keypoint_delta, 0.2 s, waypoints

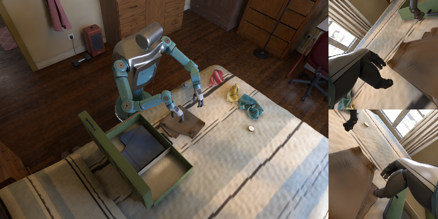R 187 1257 895, 0 100 0, 85 0 -53, 47, tips 15 16 124, 21 78 125, 4 78 125. L 353 1258 1053, 0 100 1, -50 -1 87, 47, tips 15 -16 124, 21 -78 126, 4 -78 125. Base. Camera 1409, 6 79 61, 100 -7 0

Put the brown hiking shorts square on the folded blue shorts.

R459481512501500500500500499t500500500i500500500m500499500 L482480529501500496496500504t500500500i500500500m500501500 B500500500
